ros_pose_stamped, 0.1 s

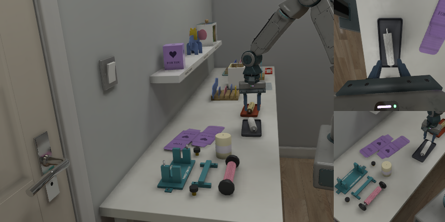R 454 -213 90, 0 -1 -100, 95 30 0, 44. Base. Camera 122 1201 543, 46 -84 -30, -89 -45 -8
pose: {position: {x: 0.4545, y: -0.2130, z: 0.0903}, orientation: {x: 0.593, y: 0.805, z: -0.002, w: 0.003}}
gripper: {position: 0.0435}
base: {forward: 0.0000, left: 0.0000, turn_left: 0.000}

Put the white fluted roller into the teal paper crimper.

pose: {position: {x: 0.4544, y: -0.2132, z: 0.0902}, orientation: {x: 0.590, y: 0.808, z: -0.002, w: 0.003}}
